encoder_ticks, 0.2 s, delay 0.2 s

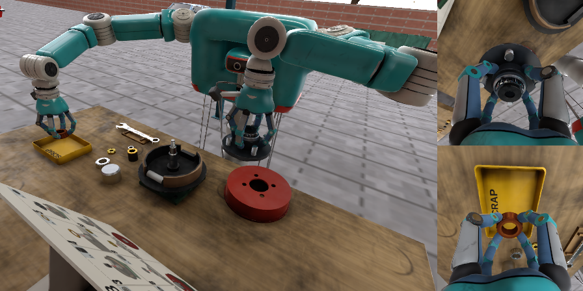R joints 57 69 -69 76 88 -72 -114, 496 -479 79, 0 -1 -100, -66 75 -1, 39, tips 0 -26 122, 25 0 122, 0 26 122, -27 0 122. L joints 77 48 -61 107 -90 98 -22, 428 156 238, -1 0 -100, -10 -99 0, 52, tips 0 32 123, 34 0 123, 0 -33 123, -32 0 123. Torso joints 491. Base. Camera 872 271 488, -78 -33 -53, -44 89 9
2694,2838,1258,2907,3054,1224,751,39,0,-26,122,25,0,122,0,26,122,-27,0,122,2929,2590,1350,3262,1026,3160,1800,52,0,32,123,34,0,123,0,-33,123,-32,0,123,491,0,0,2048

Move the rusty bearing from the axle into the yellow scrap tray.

2674,2813,1255,2873,3045,1247,747,24,0,-17,119,13,-2,117,-1,12,117,-13,-2,117,2933,2591,1354,3263,1031,3164,1802,37,1,10,114,4,2,110,7,-6,111,-10,3,114,492,0,0,2048
